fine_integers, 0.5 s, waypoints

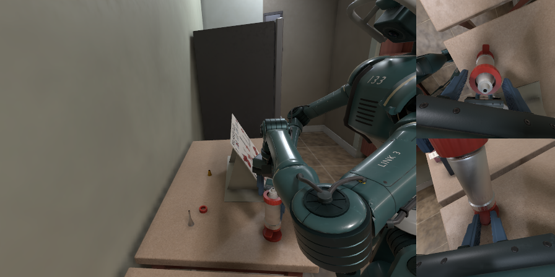R 342 142 44, 8 85 -52, 100 -10 0, 19. L 346 184 157, 1 0 -100, 96 -28 1, 66. Base. Camera 276 705 555, 43 -83 -36, -90 -42 -10
34194,14221,4442,-16889,-15268,-9528,1915,34644,18437,15747,25137,18809,89,6626,0,0,0

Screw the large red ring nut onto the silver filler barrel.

34185,14209,4458,-16901,-15243,-9527,25,34639,18488,15767,22337,22029,-22,5659,5,-18,1
